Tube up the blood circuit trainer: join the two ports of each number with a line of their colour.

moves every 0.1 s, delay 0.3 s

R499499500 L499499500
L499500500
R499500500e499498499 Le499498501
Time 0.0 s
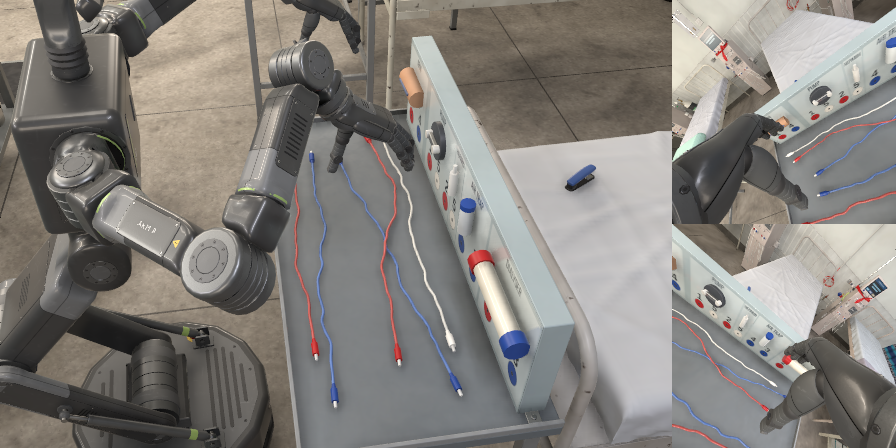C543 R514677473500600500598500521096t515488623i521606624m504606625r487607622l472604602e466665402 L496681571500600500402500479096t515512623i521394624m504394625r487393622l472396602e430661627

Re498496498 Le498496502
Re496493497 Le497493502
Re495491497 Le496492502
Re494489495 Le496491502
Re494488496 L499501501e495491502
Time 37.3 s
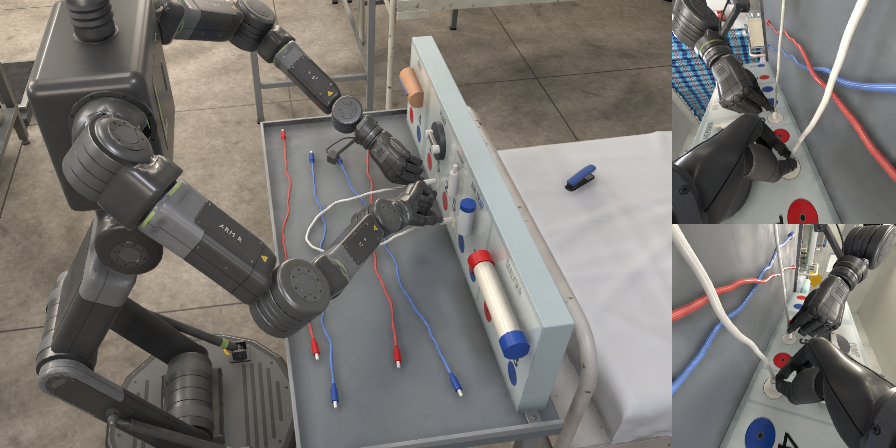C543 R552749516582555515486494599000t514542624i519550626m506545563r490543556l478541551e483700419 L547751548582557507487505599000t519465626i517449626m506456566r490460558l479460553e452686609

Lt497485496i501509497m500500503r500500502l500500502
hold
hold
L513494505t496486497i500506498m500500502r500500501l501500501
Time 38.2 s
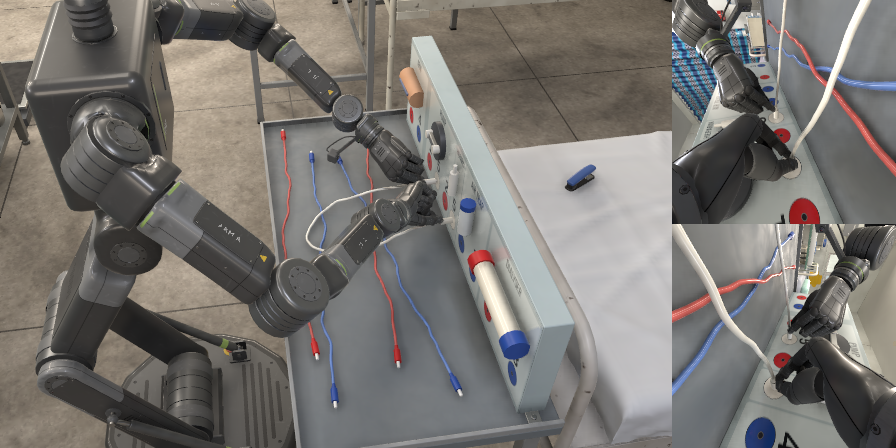C543 R552749516582556515486494599000t514542624i519550625m506545563r490543556l478541551e484700420 L547750548582557508487505599000t519466626i517449626m506456569r490459560l478459554e453685610

L497500498t500502500i500498500r500500502l500501501
L496502498r500500502l500500501
L497504498
L499505499r500501501
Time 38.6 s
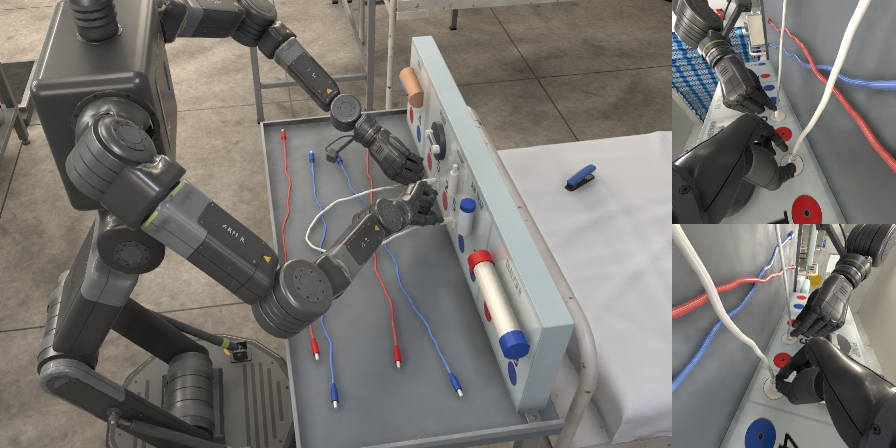C543 R553750516581556515486494599000t514542624i519550625m506545563r490543556l478541551e484700419 L547750549582556509486505599010t515471624i515435625m506456575r490459563l479461559e452684611

L500503499r500501501
L500501499t500499500
hold
hold
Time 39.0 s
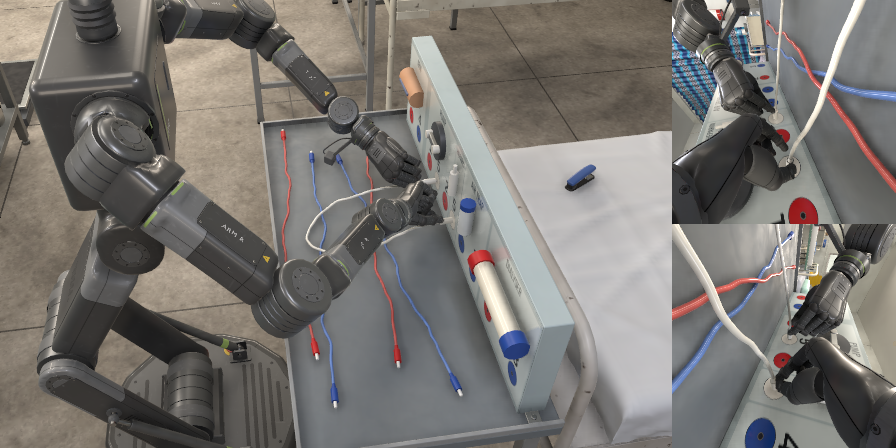C543 R553750516582556515486494599000t514542624i519550625m506545563r490543556l478541551e483700419 L546751548582556509486505599011t515472624i515435625m506456575r490459565l479461560e451686611

hold
Lt500496500i500504500
L499498499
Li500504500
Lt500497500i501505500
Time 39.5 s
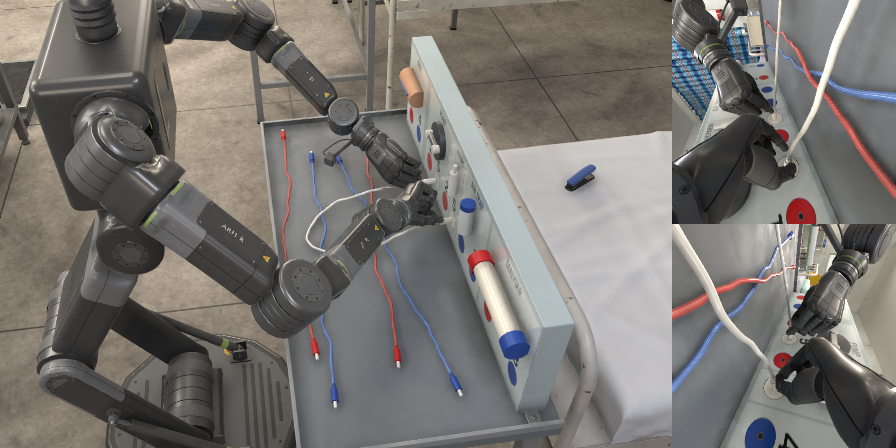C543 R553750516582556515486494599000t514542624i519550625m506545563r490543556l478541551e483700419 L546752548582556509486505599010t515471624i515435625m506456575r490460566l479461560e451686610

Lt500497500
L501499499t500497500i501505500
Lt499497500i500505500
L500499499t499496500i500505500
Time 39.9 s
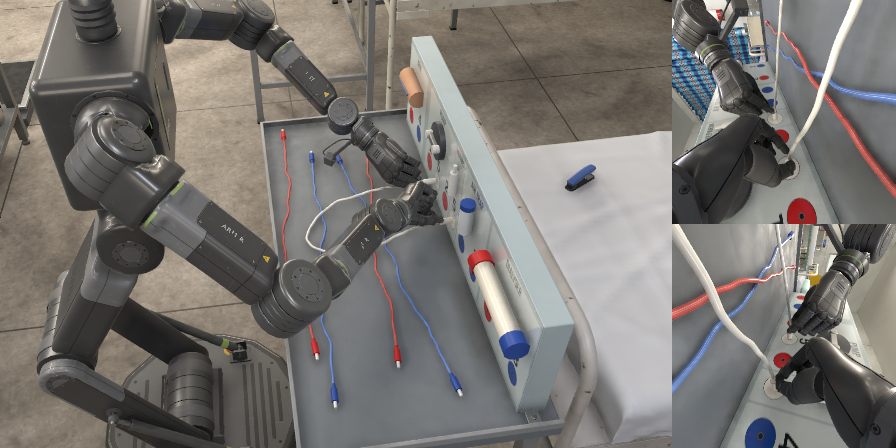C543 R553750516582556515486494599000t514542624i519550625m506545563r490543556l478541551e483700419 L546751548582556509486505599003t515466624i516441625m506456575r490460566l479461560e451686611

Lt499501500i500505500
L501499500t500496499i501505499m500500499
L504498500t501489497i502511496m500500497r500500498l500500498
L508497501t502483495i503515494r500500497
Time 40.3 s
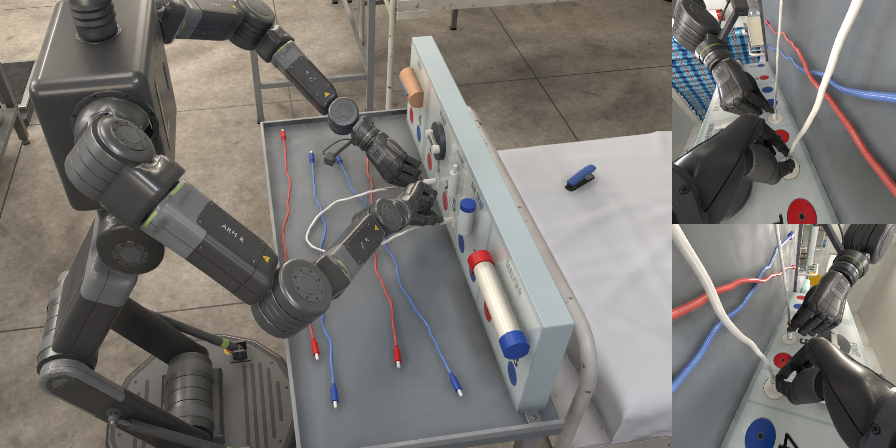C543 R553750516582556515486494599000t514542624i519550625m506545563r490543556l478541551e483700419 L546751548582556508486505599000t515464625i516445626m506456575r490460566l479461560e451686611

Lm500500497l501500497
L507497501m500500497r500500497
L509497501m500500497r500500497l501499497
L512497501m500500497
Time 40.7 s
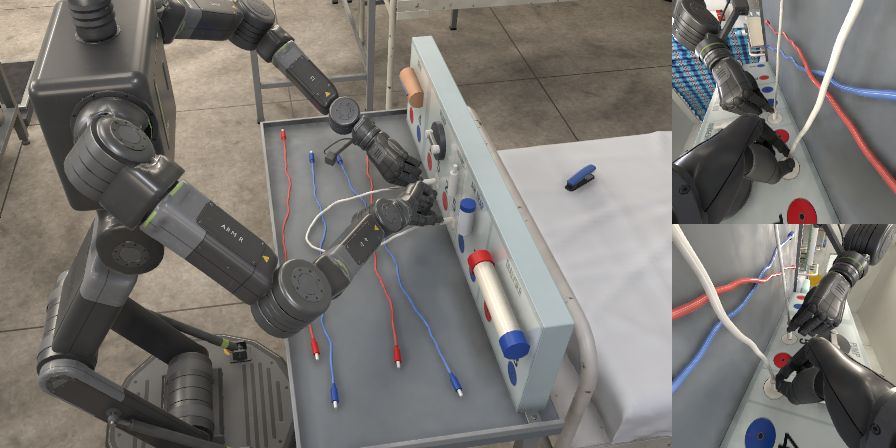C543 R553749516582556515486494599000t514542624i519550625m506545563r490543556l478541551e483700419 L546751548582556508487505599000t516463624i517446626m506456572r490460563l479461558e452686610

L515496502m500500497r500500497l500500498
L517495503m500500497l500500498
L519495503t498485495m500500497r500499497l500500498
L519496503t498488496i501513495m500500497l500499498
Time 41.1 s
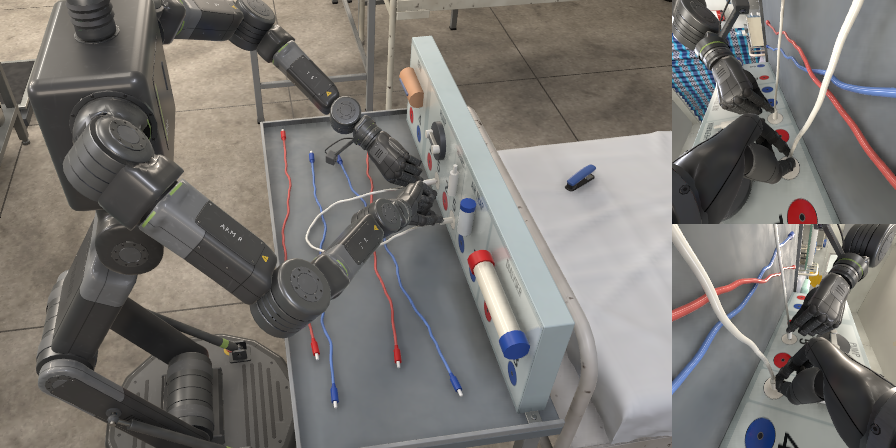C543 R552749516582556515486494599000t514542624i519550625m506545563r490543556l478541551e483700419 L547751548582557508487505599000t518463624i518446626m506456568r490460560l479460555e452686610

L519496504t497492498i499508497
Lm500500501r499499501l500499501
hold
Lm500500503r500500502l500500502
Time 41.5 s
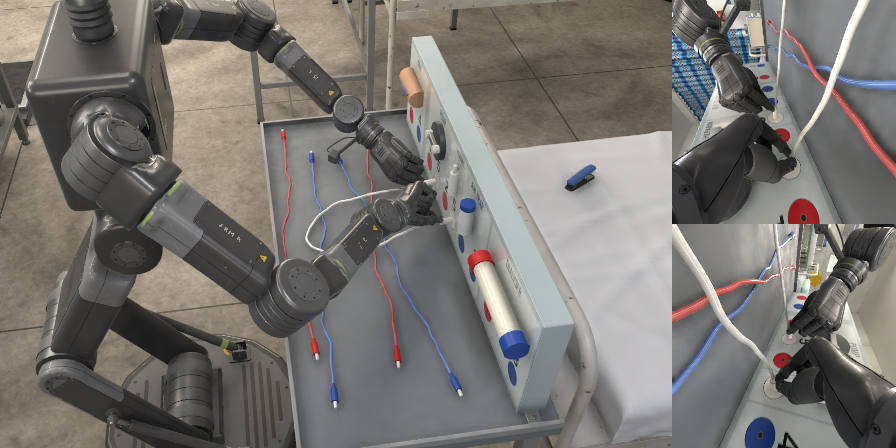C543 R552749516582555515486494599000t514542624i519550625m506545563r490543556l478541551e483700419 L548751548581558507487505599000t519463624i519447626m506456565r490459557l479459552e453686609

hold
L519495505
L520495505
L522495505
L524494506
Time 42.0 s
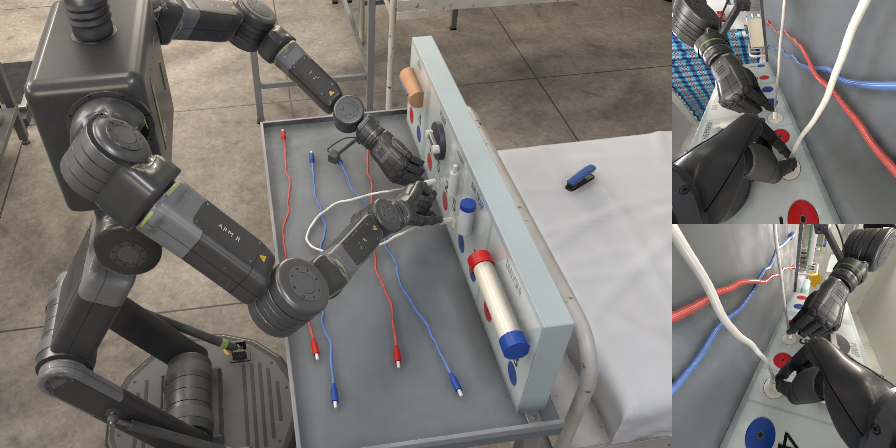C543 R552749516582555515486494599000t514542624i519550625m506545563r490543556l478541551e484700420 L548751548581558507488505599000t519464625i517448625m506456567r490459559l478459554e453686609

hold
L524494507
hold
Lm500500501r500500501l501501501
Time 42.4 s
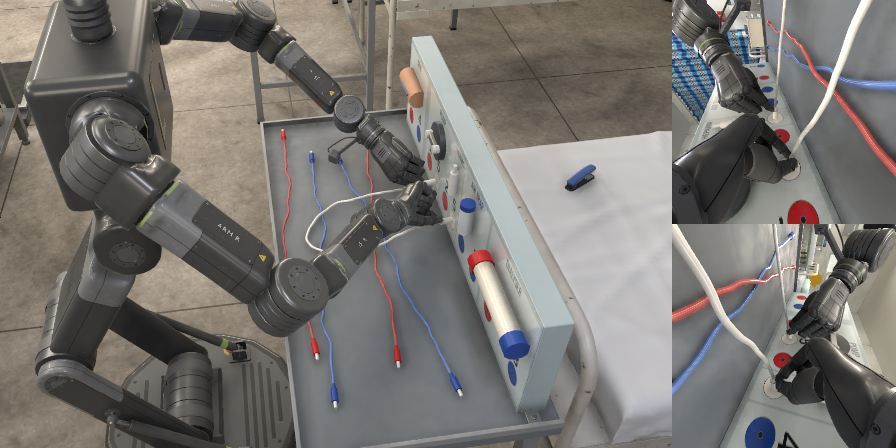C543 R552749516582555515486494599000t514542624i519550626m506545563r490543556l478541551e484700420 L548751548581558507488505599000t520465625i517448625m506456567r490459559l478459554e454686608

hold
hold
L502500499t498496498i501503499
L500498500t497502499i499496500m500500503r500500502l500500502
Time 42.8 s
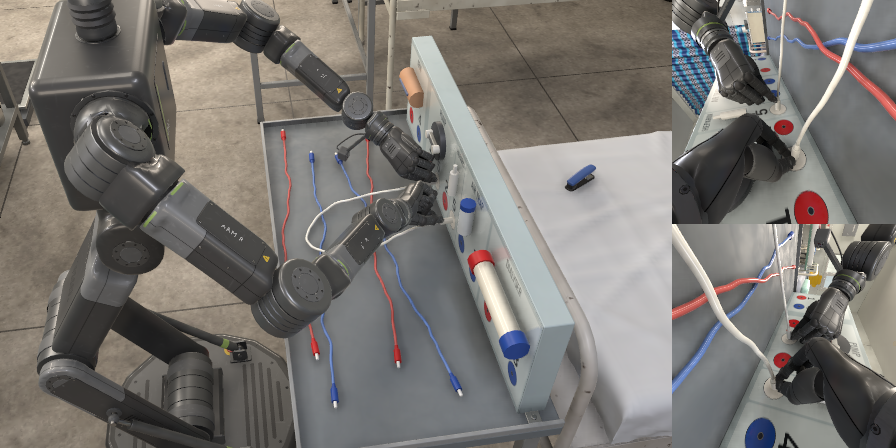C543 R553749516582556515486494599000t514542624i519550625m506545563r490543556l478541551e484700419 L554749550582556508486505599000t518461624i517450625m506456567r490459560l478459554e455687608

L499498500t497508500i498489501m500501505r500501505l500501504
L497499499t497510501i498486501m500500505l500501504
Lt499510501m500500502
Lm500500502r500500502
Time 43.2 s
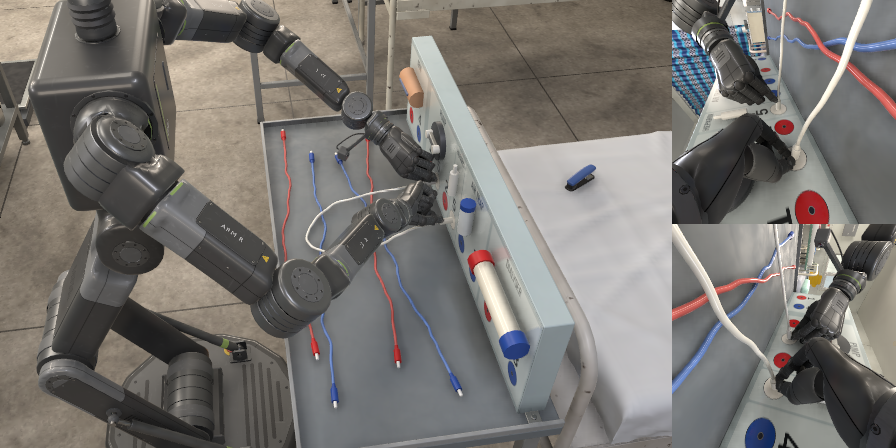C543 R553750516582556515486494599000t513542624i519550625m506545563r490543556l478541551e483700419 L554749550583556508486505599000t518461624i517449625m506456569r490459561l479460556e455686608

L495498498t500502500
L491499497
L487499497t500499500
L486499497
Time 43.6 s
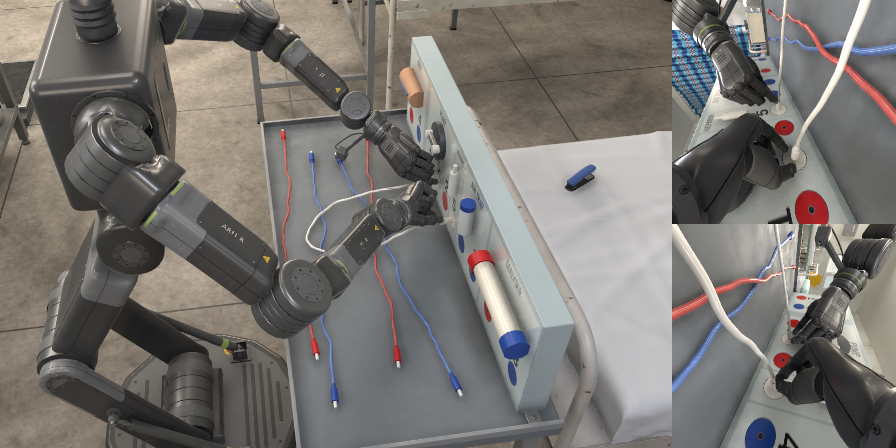C543 R553750516582556515486494599000t513542624i519550625m506545563r490543556l478541551e483700419 L553749550583556509486505599010t515471624i515436626m506456573r490460565l479461559e454686608

L487502497
L491505497
L495508498
L498507499
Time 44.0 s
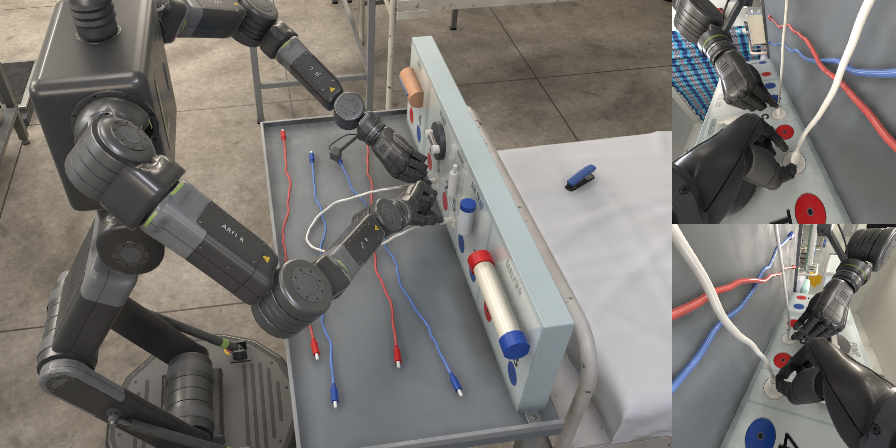C543 R553750516582556515486494599000t513542624i519550625m506545563r490543556l478541551e483700419 L548748549582556509486505599010t515471624i515435626m507457575r491460566l479461559e453684611

L499506499
hold
hold
hold
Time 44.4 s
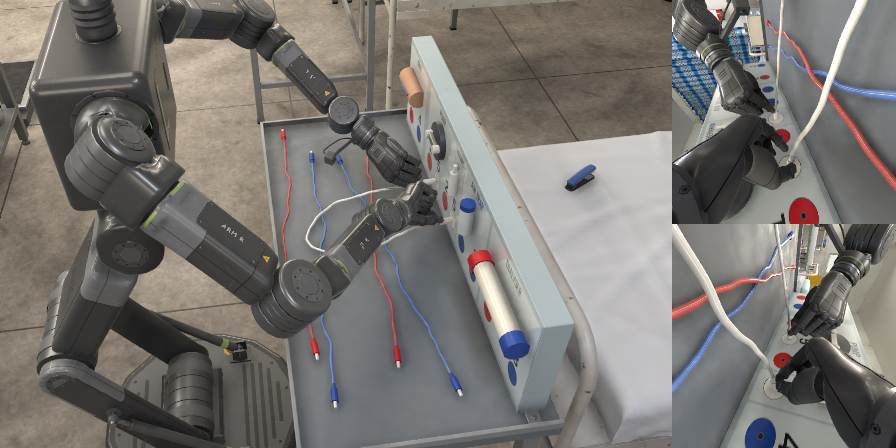C543 R553750516582556515486494599000t513542624i519550625m506545563r490543556l478541551e483700419 L546751548582556509486505599010t515471624i515435626m507457575r491460566l479461559e451686611

Lt500497500i501505500
L499499499t500495500i501507500
Li501507500
Lt500495500i501507500
Lt500496500i501507500
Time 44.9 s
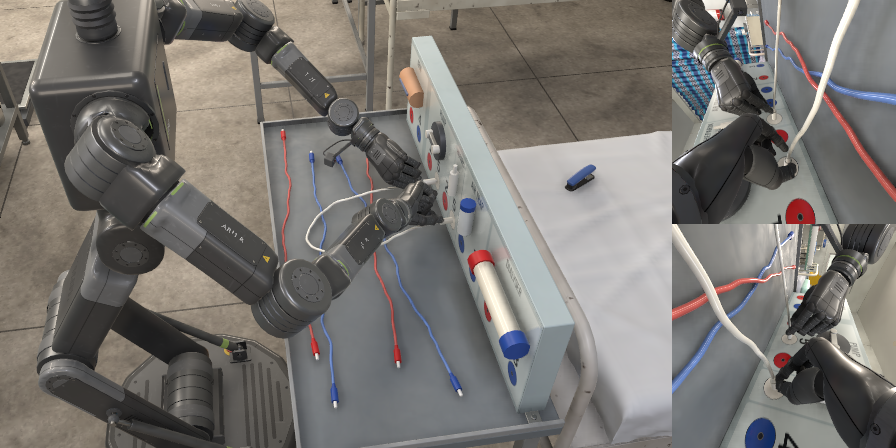C543 R553750516582556515486494599000t513542624i519550625m506545563r490543556l478541551e483700419 L546752548582556509486505599009t515471624i515436626m507457575r491460566l479461559e451687610

Lt500496500i501507499
Lt500499500i500504499
Lt500493498i501509497m500500499r500500499l500500499
Lt501487496i502514495m500500497r500500497l501500497
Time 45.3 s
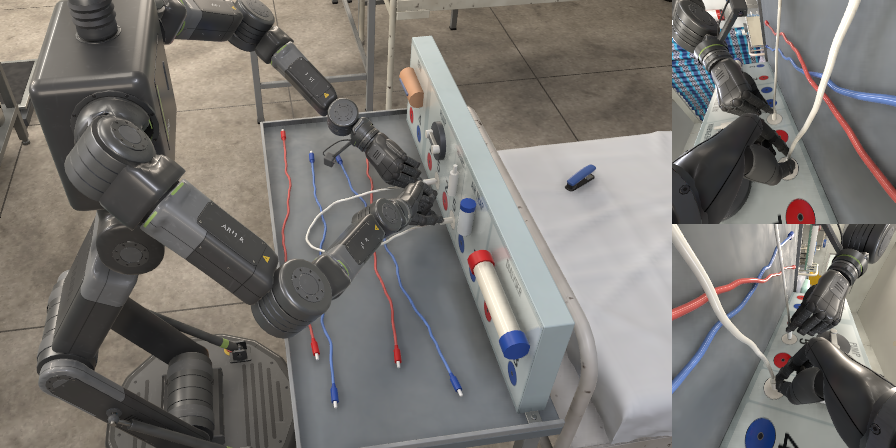C543 R553750516582556515486494599000t513542624i519550625m506545563r490543556l478541551e483700419 L546752548582556509486505599000t515465625i516444626m506457575r491460566l479461559e451687610

L501499500t501484494i503517493
L505498500m500500497r500500497
L508497501m500500497r500500497l501500497
L508496501m500500497
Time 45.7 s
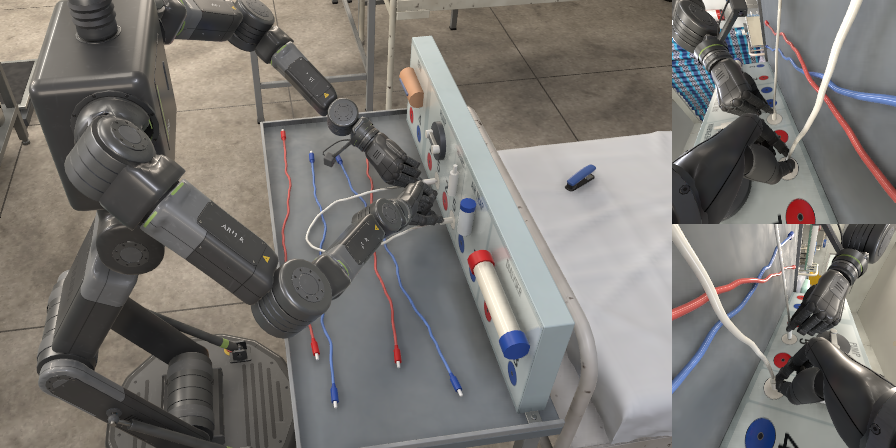C543 R553750516582556515486494599000t513542624i519550625m506545563r490543556l478541551e483700419 L546752548582556509486505599000t515464625i516446626m506456574r491460565l479461558e451687610

L508496501m500500497r499500497
L511496502m500500497r499500497l500500498
L514496502
L516495503i503516494m500500497r500499497l500499498
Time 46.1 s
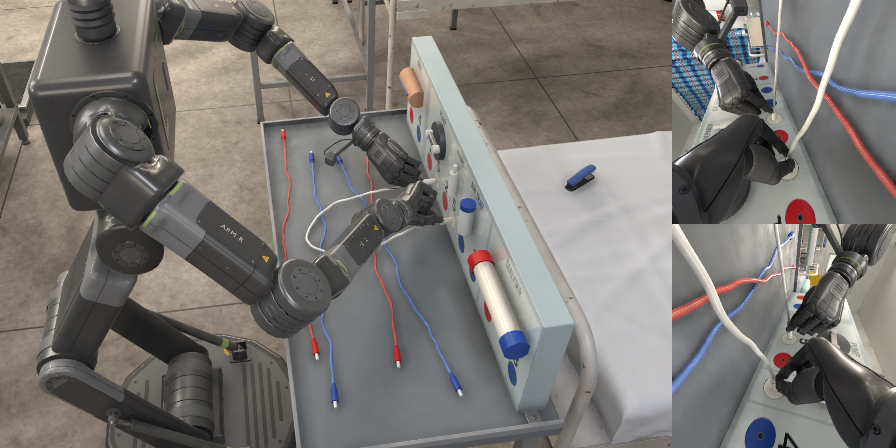C543 R552749516582556515486494599000t513542624i519550625m506545563r490543556l478541551e483700419 L546752548582557508487505599000t516464624i516447626m507456570r491460561l480461555e451687610

L519494503
L516497504t500484495m500500497l500499499
L517496504
L517497504m500499498r500499499l500499499
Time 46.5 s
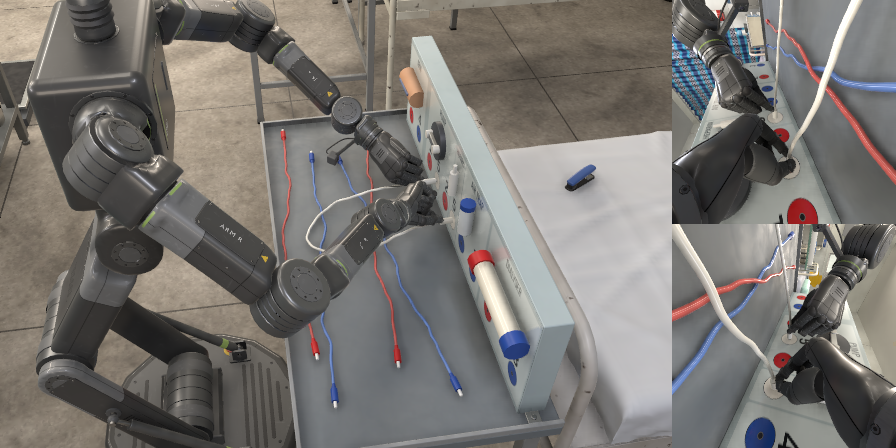C543 R552749516582556515486494599000t513542624i519550625m506545563r490543556l478541551e483700419 L548751548582556508487505599000t517465624i517447626m507456566r490460558l479461553e452687609

hold
hold
R502502499t503510496i500486494r500500501l500500501 L510496504t498486495i500514494m500500501r500499500
R503502500t502501499i499496498m500499504r500499504l501498502 L504496503t497494498i499505497m500501505r500500503l501501503
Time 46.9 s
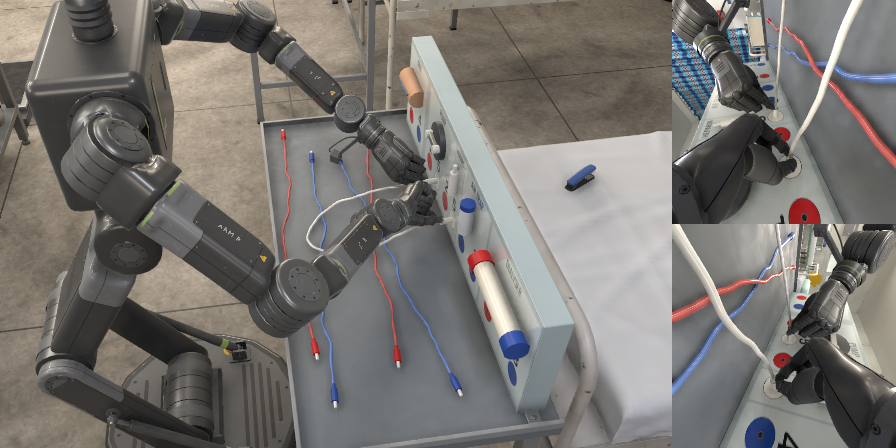C543 R552749516582555515486494599000t513542624i519550625m506545563r490543556l478541551e483700419 L549751548582557507487505599000t519465624i519448626m507456563r490459557l479460552e453687609

R503501500t502491500i499510500m500499508r500498509l501498504 L500496502t497503499i498493499m500499507r499499506l501502507
R502499500t502488500i498515500m500500508r500499506l501499505 L498495501t497506500i498488500m500501510r500501507
R500497499t502490501i498516500m500500506l500499504 L496493500t497507500i498488499e501490505
R494493499i497513500m500499504r500500502 L491492498i497491500r500500502l500500503
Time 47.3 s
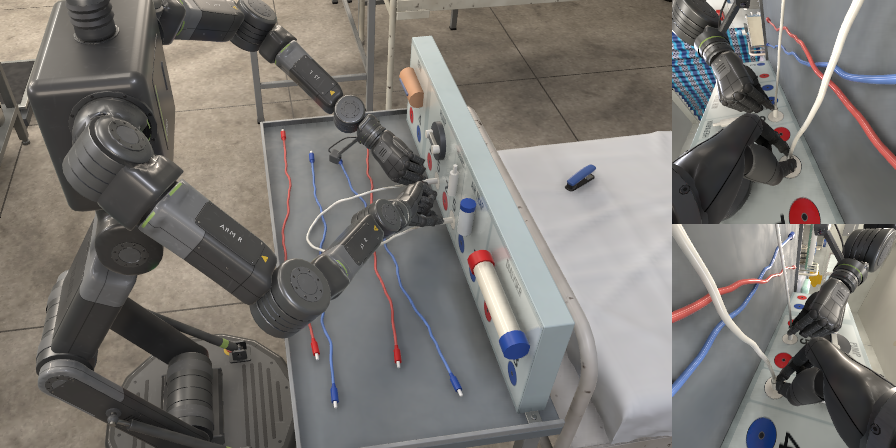C543 R552750516581556515486494599000t513540624i517550625m506544565r490542558l478540552e484700419 L549751548582557508487505599000t518465624i519447626m507456566r490459558l479460553e453686609

R486487498i499504500m500499503r500499503l500500502 L486487498t499502501i498498500r500500502
R481483495500501500500i500500501r500500502 L481484499500499500500
R481483490500505500500r500500501l501500502 L481483503500495500500t500499500
R483486484500509500500i500498500 L483485508500491500500r500501501
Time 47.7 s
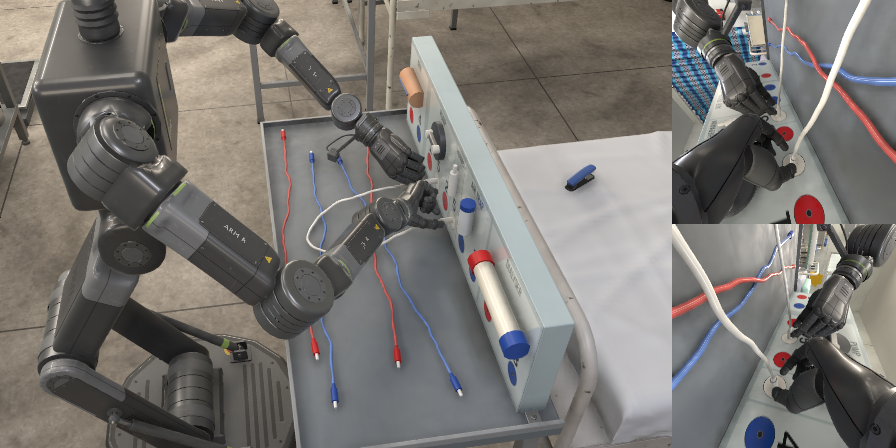C543 R552749516581556515486494599011t515529625i515566625m506544573r490541564l478539557e484700419 L547748549582556508486505599011t515472624i516434625m507457574r490459564l479461559e453683611

R486489477500514500500l500500502e481513486 L487489514500486500500
R489491471500517500500l500500501 L489492519500482500500
R491492468501519500500 L490493522500480500500e500489503
R491492467500520500500 L490493523500479501500
